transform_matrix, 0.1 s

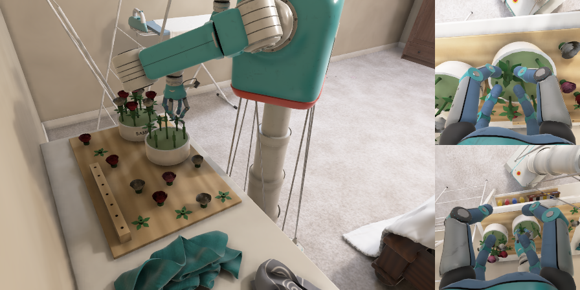R 272 -118 372, 0 -1 -100, 0 100 -1, 60, tips 0 -37 123, 36 0 123, 0 36 123, -36 0 123. L 365 76 156, 0 1 -100, -100 -9 0, 29, tips 0 22 123, 21 0 123, 0 -21 123, -22 0 123. Base. Camera -129 948 723, 28 -77 -58, -93 -37 4
right matrix: -1.000 0.000 0.003 0.272 0.000 1.000 -0.006 -0.118 -0.003 -0.006 -1.000 0.372; gripper: 0.060; thumb: 0.000 -0.037 0.123; index: 0.036 0.000 0.123; middle: 0.000 0.036 0.123; ring: -0.036 0.000 0.123
left matrix: 0.085 -0.996 -0.003 0.365 -0.996 -0.085 0.008 0.076 -0.008 0.003 -1.000 0.156; gripper: 0.029; thumb: 0.000 0.022 0.123; index: 0.021 0.000 0.123; middle: 0.000 -0.021 0.123; ring: -0.022 0.000 0.123
base: 0.000 0.000 0.000

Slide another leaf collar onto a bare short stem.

right index: 0.037 0.000 0.123; middle: 0.000 0.037 0.123; ring: -0.037 0.000 0.123
left matrix: 0.103 -0.995 -0.004 0.359 -0.995 -0.103 0.008 0.085 -0.008 0.003 -1.000 0.187; gripper: 0.028; index: 0.020 0.000 0.123; middle: 0.000 -0.020 0.123; ring: -0.021 0.000 0.123
